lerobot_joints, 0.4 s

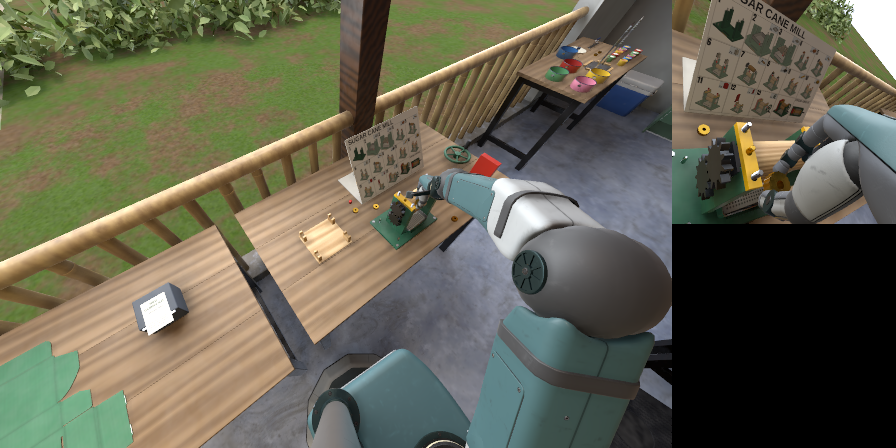R joints -51 37 92 14 1, 456 513 1017, -1 0 -100, 64 77 0, 9, tips 15 29 124, 16 62 125, 7 45 63. Torso joints 690. Base. Head 60 57. Camera -25 234 1628, 27 47 -84, 86 -50 0
{"j1.pos": -50.9, "j2.pos": 37.3, "j3.pos": 91.9, "j4.pos": 13.7, "j5.pos": 0.7, "grip.pos": 10, "thumb_x.pos": 15.0, "thumb_y.pos": 28.9, "thumb_z.pos": 123.8, "index_x.pos": 16.3, "index_y.pos": 62.1, "index_z.pos": 125.0, "middle_x.pos": 6.7, "middle_y.pos": 44.7, "middle_z.pos": 63.1, "t1.pos": 689.7, "forward.pos": 0.0, "left.pos": 0.0, "turn_left.pos": 0.0, "pan.pos": 59.9, "tilt.pos": 57.3}

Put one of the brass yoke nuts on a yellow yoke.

{"j1.pos": -50.9, "j2.pos": 37.5, "j3.pos": 91.0, "j4.pos": 14.0, "j5.pos": 0.9, "grip.pos": 0, "thumb_x.pos": 16.7, "thumb_y.pos": 46.5, "thumb_z.pos": 118.6, "index_x.pos": 18.4, "index_y.pos": 44.5, "index_z.pos": 118.2, "middle_x.pos": 6.7, "middle_y.pos": 44.8, "middle_z.pos": 63.1, "t1.pos": 689.8, "forward.pos": 0.0, "left.pos": 0.0, "turn_left.pos": 0.0, "pan.pos": 59.8, "tilt.pos": 57.3}
